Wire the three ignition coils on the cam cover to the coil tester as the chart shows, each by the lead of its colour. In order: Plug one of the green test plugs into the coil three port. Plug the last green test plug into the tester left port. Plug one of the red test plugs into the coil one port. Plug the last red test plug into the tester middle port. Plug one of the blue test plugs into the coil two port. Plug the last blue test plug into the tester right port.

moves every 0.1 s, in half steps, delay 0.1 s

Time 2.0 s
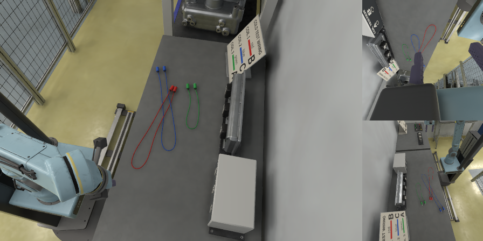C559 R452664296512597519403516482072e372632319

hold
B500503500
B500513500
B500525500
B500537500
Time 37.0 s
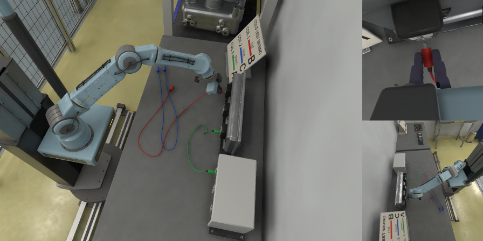C559 R551748441554583489479500402015e446684433

R516500497
R518500496
R520500495
R520500495
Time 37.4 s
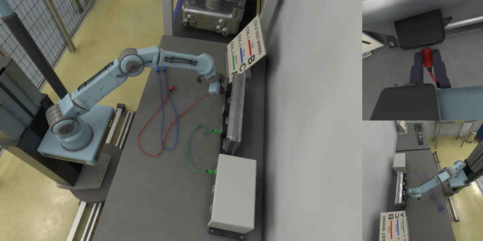C559 R554748441553584489479500402015e448687432

R514500497
hold
R506500498
R498500501
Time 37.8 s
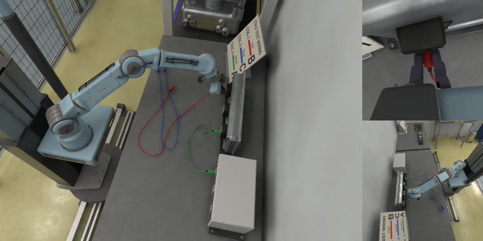C559 R554748440553584489479500402015e449688431

R496500499
hold
hold
R500500500500500500500
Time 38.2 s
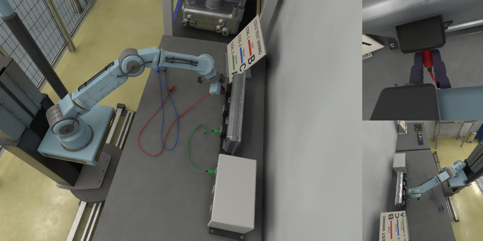C559 R554748440555583489480500402015e448686432

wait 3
R500500500500500500514
R500500500500500500513
hold
hold
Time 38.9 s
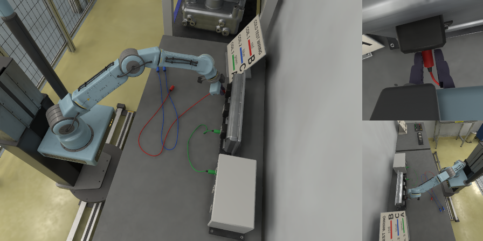C559 R554748441555583489480500402024e448687432

R498498501
R492488503
R483472506
R469454509
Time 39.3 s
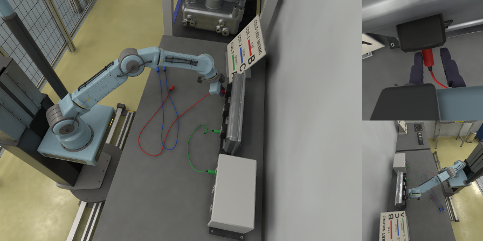C559 R554747441555583489480500402028e447686432

R456442509500498500500
R437452509500484500500
R422472508500468500500
R413488507500458500500
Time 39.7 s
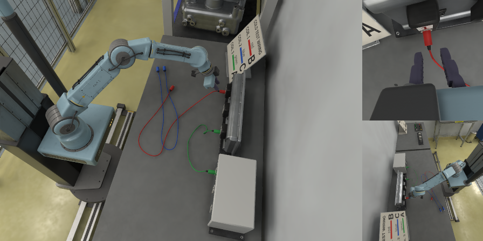C559 R544736443555583492485500401028e438673432

R413500507498452501500
R412508507499448503500
R412512507501448502500
R412512507500448500500
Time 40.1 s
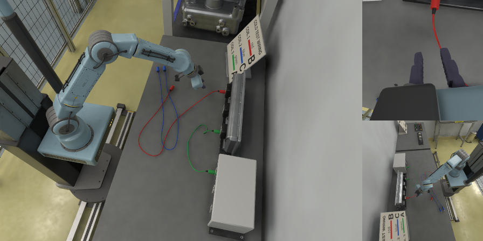C559 R525736445554583511521500402028e427655420

R412512507500448500500
R410512508501446502500
R411512506501448502500
R412518507501448502500
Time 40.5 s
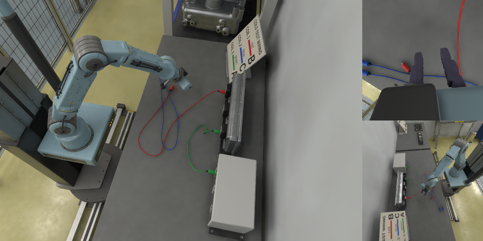C559 R505738447546583531557500418028e423647401

R413526511501448502500
R426538513501454502500
R440552517501464502500
R464556519501480502500
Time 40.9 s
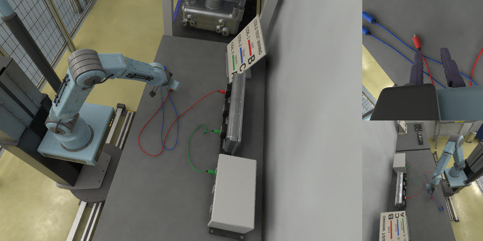C559 R486744450531584546584499445028e424647386

R487550517
R500532511500498500500
R499514504
R500502500
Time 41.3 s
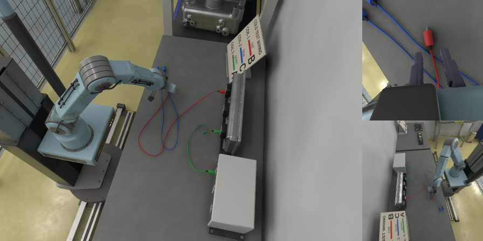C559 R481754453526584549588500453028e431652386

hold
hold
hold
R509512514
R517526526
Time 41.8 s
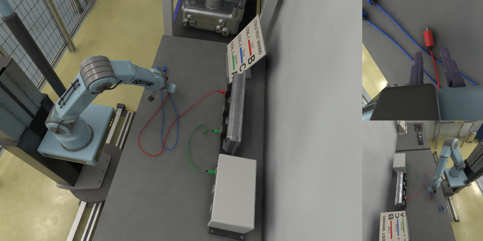C559 R481754453526584549588500453028e431652386

R518534528
R514534521
R509530514502500499500
R505524509
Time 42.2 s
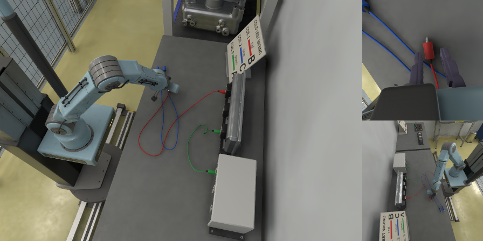C559 R485761459526584549589500454028e437657391

R503512503
hold
hold
R498498501500500500472
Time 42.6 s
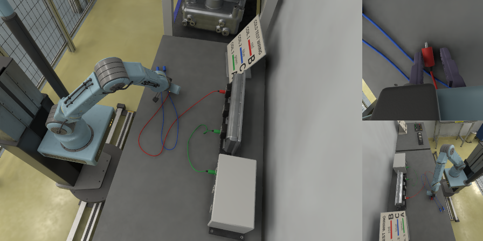C559 R486764460526583549589500453028e439660392

hold
R500500500
hold
hold
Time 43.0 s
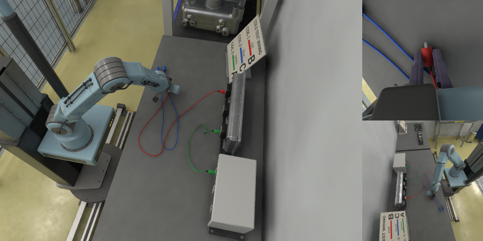C559 R486764460526583549589500453016e439660392

hold
hold
hold
hold
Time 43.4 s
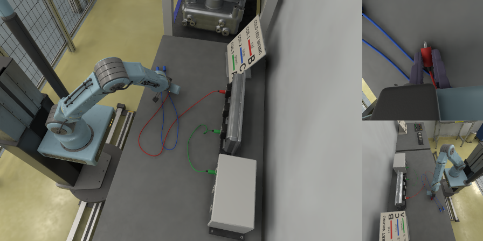C559 R486764460526583549589500453015e439660392

hold
R501500502
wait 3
R499480498
R500456494
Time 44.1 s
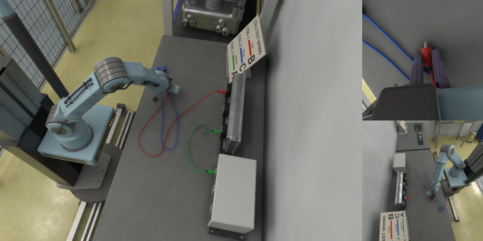C559 R486764460526583549589500453015e439660392

R504432486500502500500
R508416474500504500500
R511410454500510500500
R516416431500520500500
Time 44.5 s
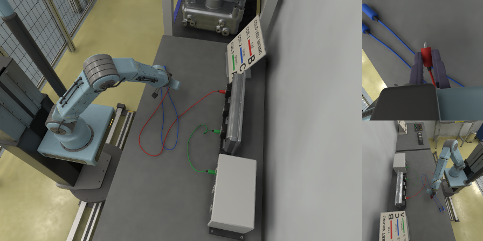C559 R486750457527583549588500452015e431652388

R522440410501528502500
R522466393501532502500
R524486381500534500500
R524496380500534500500
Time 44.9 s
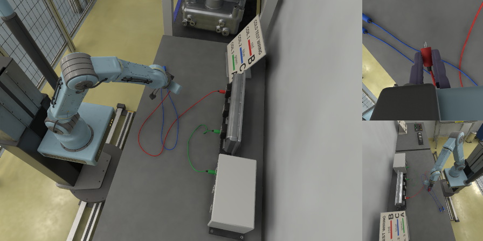C559 R490736437535583543577501436015e418644380

R526500379500534500500
R526500379498534501500
R524498380498534501500
R523498382500532500500
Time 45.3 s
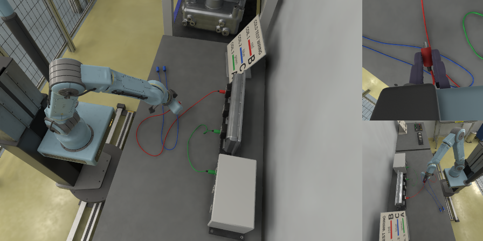C559 R495736410545583532557500418015e412642372

R523500378500534500500
R523500378500534500500
R523498382500534500500
R523498378500536500500
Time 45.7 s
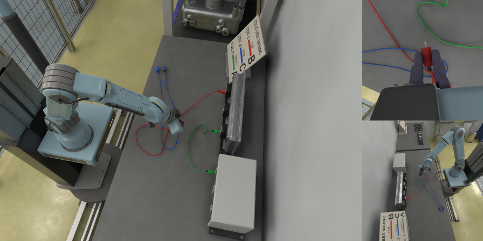C559 R500735384552583520535501406015e410642366

R522498380497534499500
R522500380498534501500
R522500380500534500500
R524498380500534500500
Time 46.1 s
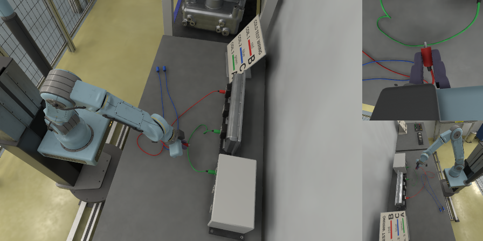C559 R504735356555583505509500400015e411644362

R526500381500530500500
R532502385498526501500
R544510402497520499500
R554512424499512498500
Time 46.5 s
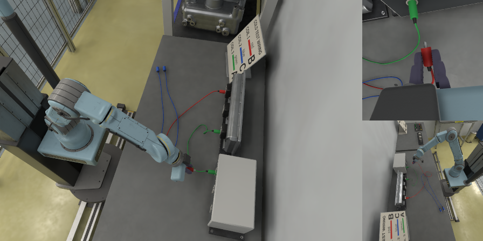C559 R510735330554584492485500401015e417649357

R551514453
R540512475
R523506492
R508502499
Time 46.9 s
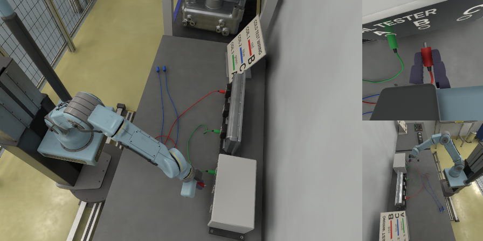C559 R520738318554583489480500402015e426658352

hold
hold
R500516500
R502532499
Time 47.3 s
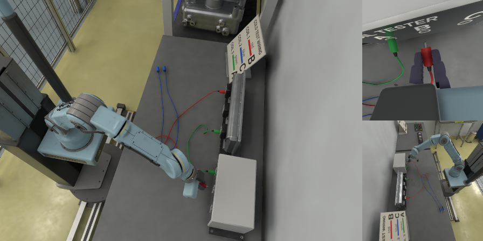C559 R521739317554583489480500402015e427658351

R510542499
R516536499
R520524497
R522508497499500498500
